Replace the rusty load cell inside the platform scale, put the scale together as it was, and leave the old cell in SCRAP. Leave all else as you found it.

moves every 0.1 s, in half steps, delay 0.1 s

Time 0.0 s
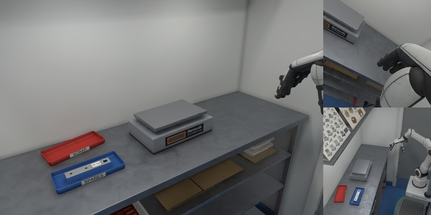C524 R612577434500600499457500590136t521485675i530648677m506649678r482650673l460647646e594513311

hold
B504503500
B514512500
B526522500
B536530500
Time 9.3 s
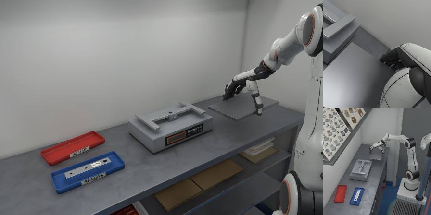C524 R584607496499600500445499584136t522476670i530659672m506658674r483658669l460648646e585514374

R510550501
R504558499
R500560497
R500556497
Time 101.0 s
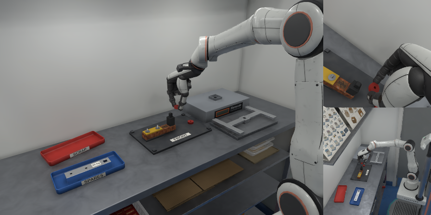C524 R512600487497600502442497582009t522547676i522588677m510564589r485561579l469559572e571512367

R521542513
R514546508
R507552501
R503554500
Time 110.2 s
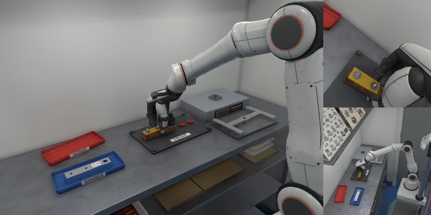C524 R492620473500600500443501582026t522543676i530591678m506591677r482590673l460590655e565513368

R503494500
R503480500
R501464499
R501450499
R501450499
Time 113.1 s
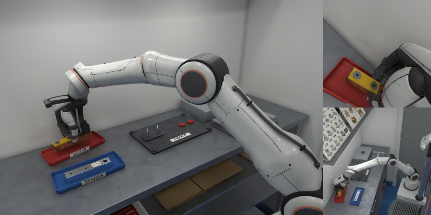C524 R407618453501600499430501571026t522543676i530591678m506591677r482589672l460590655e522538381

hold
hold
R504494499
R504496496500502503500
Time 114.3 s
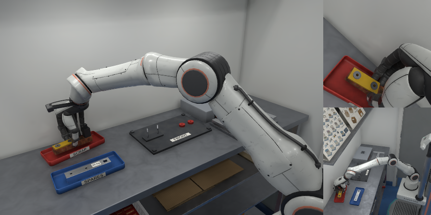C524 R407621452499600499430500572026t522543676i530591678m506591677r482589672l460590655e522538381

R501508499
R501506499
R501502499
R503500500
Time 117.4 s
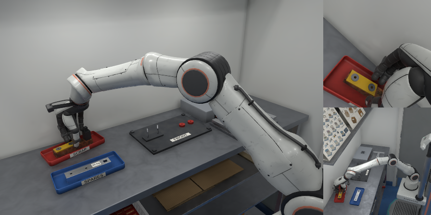C524 R407620452499600499430500572041t521535677i530597678m506597678r483598673l461601655e523537381

R504436499
R504438496
R510450487
R517464477
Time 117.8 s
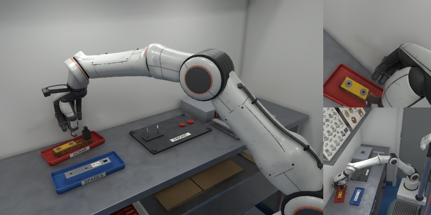C524 R407607452499600499430500572041t521535677i530597678m506597678r483598673l461601655e524536380

R516482482
hold
R501500499
hold
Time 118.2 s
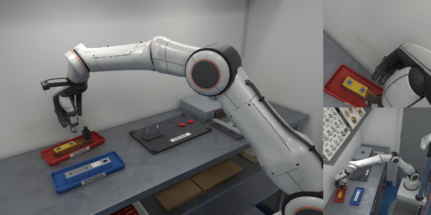C524 R409602449499600499430500572041t521535677i530597678m506597678r483598673l461601655e527532377

Ri500501500
Rt500495501i500508502m500503501r500499499
Rt500480502i501524503m500516502r501483490l501492498
Rt500463501i502540501m502534502r502464466l507467483
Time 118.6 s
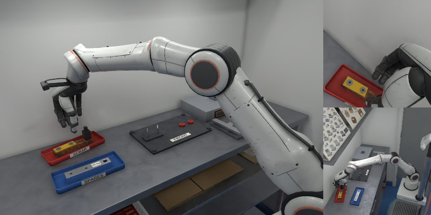C524 R409602449499600499430500572048t521532678i530603680m506599679r483597672l461601655e526533377

Rt500458497i503538497m503543499r503461437l510454456
Rt500470496i502525495m503534497r503479442l506469442
Rr501496466l501490452
Rr500504488l500500479
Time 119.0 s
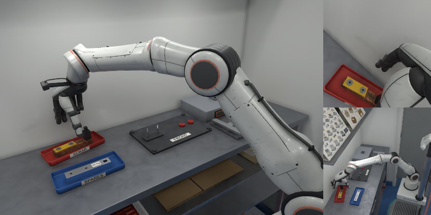C524 R409602449499600499430500572136t521486676i533643679m509646678r486555604l470554600e526533377

Rr500501493l501500492
Ri501502499m500499500r500501495l501501496
R507500493t500506501i501497499m500493500
R517504483500502500500t500511501i500492499m500488500
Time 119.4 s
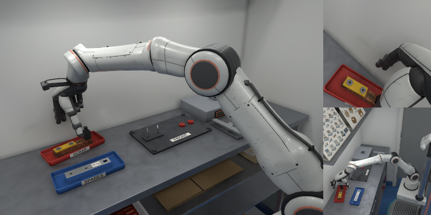C524 R409602449499600499430500572136t521485675i533643679m509648678r486557595l470555585e526533377

R524506476500504500500t500513501i500492499m500487500
R524506476500504500500t500513500i500490499m500487500
R524506476501504499500t500512500i500488500m500487500
R524508476501504499500t500512500i500487500m500488500
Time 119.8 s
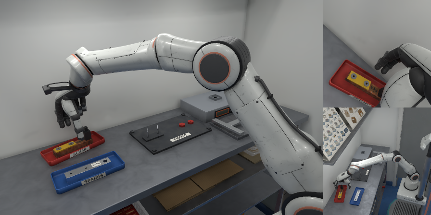C524 R413604444499600499432500573108t521502677i534631678m509631678r486557594l470556585e530528374

R524508473499504499500t500513500i500487500m500488500
R523508475499504499500t500511500i500487500m500488500
R523506475t500510500i500488500m500488500
R523506475500504500500t500510500i500488500m500488500
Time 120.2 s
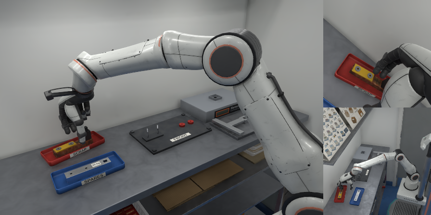C524 R418606439500600500434500575076t521517677i533613678m509615678r486557594l470556585e534524370

R524506476500504500500t500510500i500488500m500488500
R524508476499504499500t500509500i500490500m500489500
R524508476499504499500t500509500i500496500m500495500
R523508475t500499500m500500501
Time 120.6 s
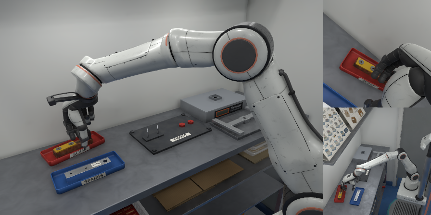C524 R423609433500600499437500577050t521528677i533599678m509600678r486557594l470556585e538521367

R523506475500504500500t501507499i500495499m500496499r500500498l500500498
R524508476t500502500i500499500m500498500r500500499l500499500
R524508476500504497500t500504500
R525508475500504497500t500508499i500497500m500496499r500500499l500500499
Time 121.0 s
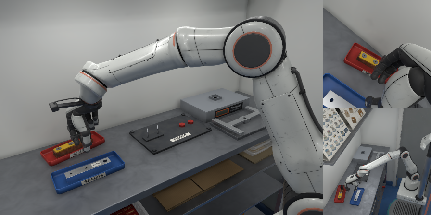C524 R427611428500600500439500579043t522533676i533597678m509598678r486557593l470555584e543518364

R524506473500504500500t501520495i499490498m500490497r500500496l501501497
R523508475500504500500t500499500i500501500m500501500r500500501l500500501
R521508476l500500502
R524508476499504499500t499489503
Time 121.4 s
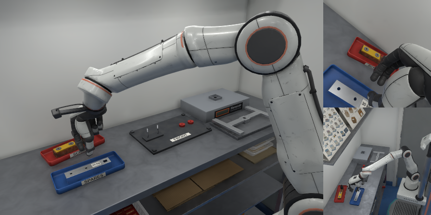C524 R432613423500600500441500581031t522542675i533594677m509594677r486557593l470555584e546516361

R524506476m500502501
R521506476500504500500
R517506483
R510502493
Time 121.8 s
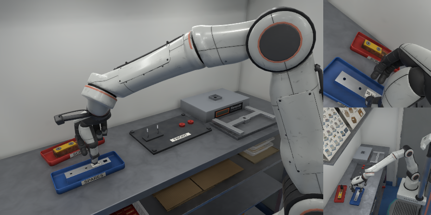C524 R436615418500600500444500583042t521535677i534598678m509598678r486557594l470556585e550515358

R503500497499500499500
R501498499
hold
R493506496
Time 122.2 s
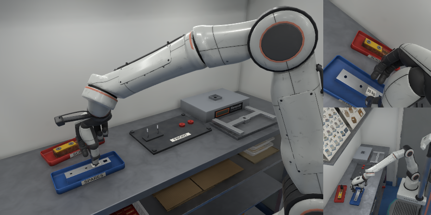C524 R437615417500600499444501583042t521535677i534598678m509598678r486557594l470556585e551514358

R479520487
R477536486
R489548492
R501538499
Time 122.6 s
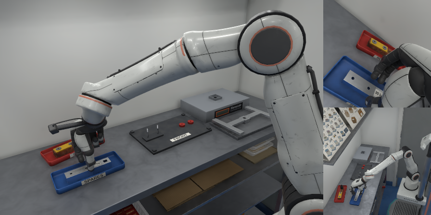C524 R433621415501600499444501583042t521535677i534598678m509598678r486557594l470556585e546516359

R503516500
R503500500
Rt500502500m500499500
Rt500507500i500495500m500494500
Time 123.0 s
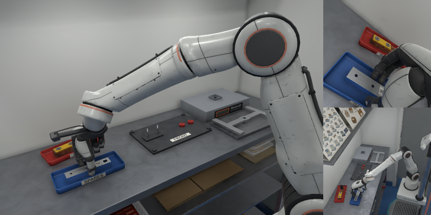C524 R433625415500600499444501583042t521535677i534598678m509598678r486557594l470556585e545517359

Ri500489500m500490500
Rt500505500m500495500
Rt500505500i500499500m500501500
Rt501509498i499500499m500498499r500500499l501500499
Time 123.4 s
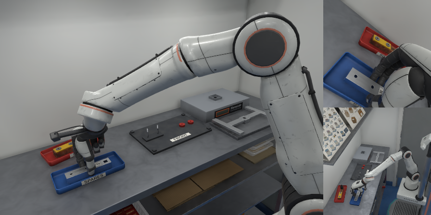C524 R433625415500600499444501583029t521540677i534590678m509590678r486557594l470556585e545517359

Rt502520494i499493497m500491496r500500496l501500496
Rt503529490i498486496m499485494
Rt503529490i498485496m499484494r500500496l501501496
Ri498484495m499484494r500500496l501501496
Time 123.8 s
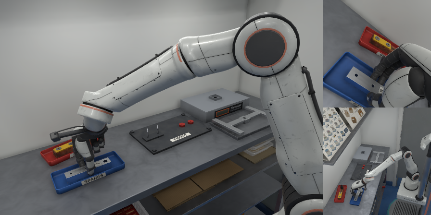C524 R433625415500600499444501583026t522544676i534591678m509591678r486557590l470556581e545517359

Rr500500496
Rt502529490r500501496l500501497
Rr499501496l500501497
hold
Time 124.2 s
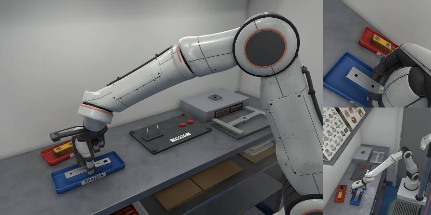C524 R433625415500600499444501583026t522543676i534591678m509590678r486558585l470557577e545517359

R503488500r499501496l500501497
R503474500
R503460500
R503456500r500502498l500501498
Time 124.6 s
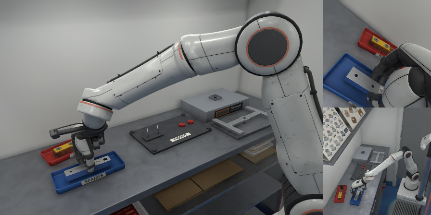C524 R433622415500600499444501583026t522543676i534591678m509590678r486558581l469559574e545516359

R510450507
R524452521
R544458541
R562468556
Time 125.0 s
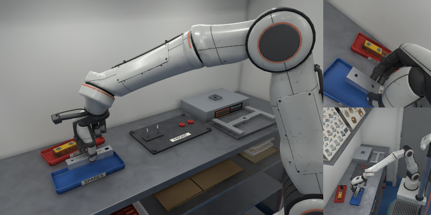C524 R436612418500600499444501583026t522543676i534591678m509590678r486560579l469559572e550515358

R575476569501500499500
R579484573
R578490572
R579488573
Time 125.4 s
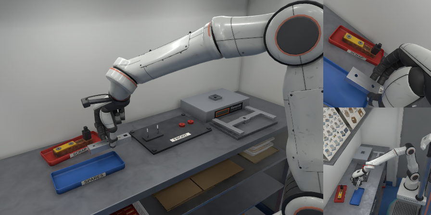C524 R452608434501600500443501582026t522543676i534591678m509590678r486560579l469559572e558512358

R576488571
R578488572503500500500
R579490573
R579488573
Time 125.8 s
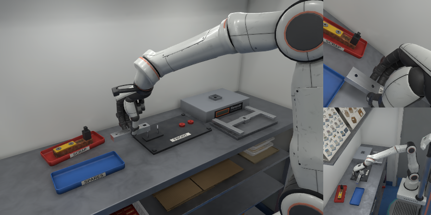C524 R468607450500600500443500582026t522543676i534591678m509590678r486560579l469559572e564511359

R575488572501500499500
R572490566
R562492556
R548496542503500500500
